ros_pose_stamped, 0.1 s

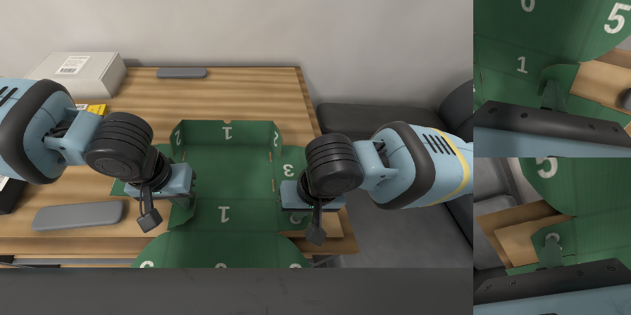R 352 -142 827, -1 1 -100, 0 100 0, 0. L 365 117 865, 1 -19 -98, 1 98 -19, 0. Base. Head 0 55. Camera 188 0 1290, 58 0 -82, 0 -100 0
right_pose: {position: {x: 0.3521, y: -0.1419, z: 0.8268}, orientation: {x: -0.001, y: -1.000, z: -0.003, w: 0.006}}
right_gripper: {position: 0.0000}
left_pose: {position: {x: 0.3649, y: 0.1169, z: 0.8652}, orientation: {x: 0.002, y: 0.995, z: -0.098, w: 0.004}}
left_gripper: {position: 0.0000}
base: {forward: 0.0000, left: 0.0000, turn_left: 0.000}
head: {pan: -0.001, tilt: 0.959}

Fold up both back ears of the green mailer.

right_pose: {position: {x: 0.3541, y: -0.1558, z: 0.8288}, orientation: {x: -0.001, y: -1.000, z: 0.002, w: 0.006}}
left_pose: {position: {x: 0.3659, y: 0.1093, z: 0.8468}, orientation: {x: 0.002, y: 0.987, z: -0.158, w: 0.004}}
left_gripper: {position: 0.0002}
head: {pan: -0.003, tilt: 0.959}
